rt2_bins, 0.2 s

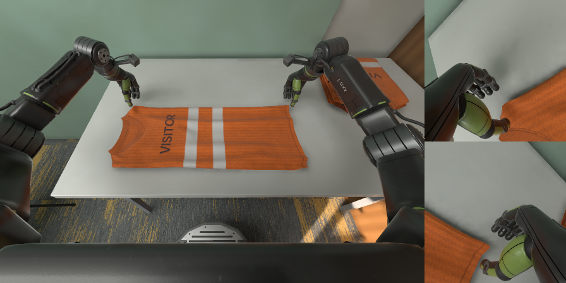R 612 -312 855, -26 0 -96, 96 0 -26, 50, tips 15 14 124, 21 79 125, 4 79 125, -12 79 122, -28 82 109. L 612 316 856, -26 0 -96, -96 1 26, 50, tips 15 -14 124, 21 -79 125, 4 -79 125, -13 -80 121, -27 -81 109. Base. Head 0 56. Camera 96 0 1320, 56 0 -83, 0 -100 0

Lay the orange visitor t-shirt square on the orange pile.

0 127 125 142 128 112 128 122 128 128 128 128 128 128 128 128 128 128 128 128 128 128 128 128 131 142 127 113 128 121 128 128 128 128 128 128 128 128 128 128 128 128 128 128 128 128 128 128 128 128
